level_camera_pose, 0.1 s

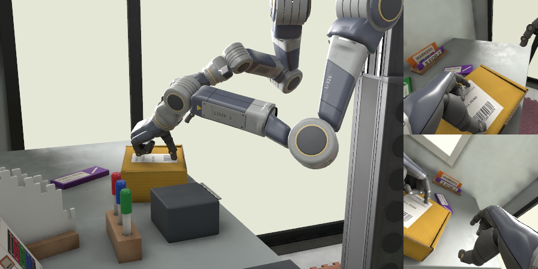R -75 288 1365, -34 94 -2, -94 -34 -4, 40, tips 15 9 124, 15 84 125, 6 44 74, -10 40 66, -21 39 60. L -117 355 1196, 12 89 43, 94 3 -33, 57, tips 17 3 124, 16 -96 125, 6 -44 74, -10 -40 66, -21 -39 59. Base. Camera 444, 0 25 97, 100 0 0
R481572591466594498406466496040t500500500i500500500m500500500r500500500l500500500 L471589549512589543594503467057t500500500i500500500m500500500r500500500l500500500 B500500500

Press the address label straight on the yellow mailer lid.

R481572591466594498406466496041t500498500i500502500r500500499l499501499 L471590549512589543594503467056t497499500i499500500
